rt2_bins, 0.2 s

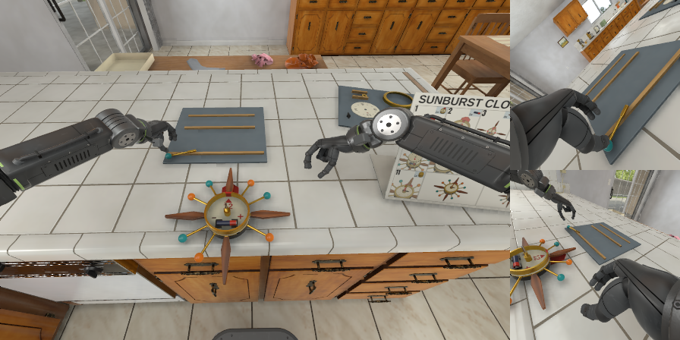R 500 -165 118, -35 36 -87, 83 54 -11, 31, tips 13 17 104, 19 61 105, 5 61 105, -8 34 55, -18 33 50. L 645 266 83, 17 -6 -98, -96 20 -18, 35, tips 12 -16 104, 20 -63 105, 5 -63 106, -8 -34 55, -18 -33 50. Base. Head -1 49. Camera 132 -1 544, 65 -1 -76, -1 -100 0

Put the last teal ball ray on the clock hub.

0 128 128 128 128 128 128 156 128 128 128 128 128 128 128 128 128 128 128 128 128 128 128 138 138 128 129 129 151 144 128 128 128 128 128 128 128 128 128 128 128 128 128 128 128 128 128 128 128 128
